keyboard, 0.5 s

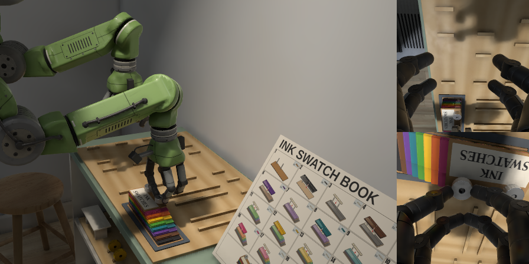R -46 553 956, 7 100 5, -63 0 78, 18, tips 19 -17 146, 18 16 146, -18 7 142, -18 -5 142. L -179 465 1181, 0 100 0, 88 0 48, 69, tips 18 42 147, 18 -42 147, -18 -42 147, -18 42 147. Base. Camera 1368, 2 38 93, 100 -5 0

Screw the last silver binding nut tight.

R> d1 s20 e62 x14
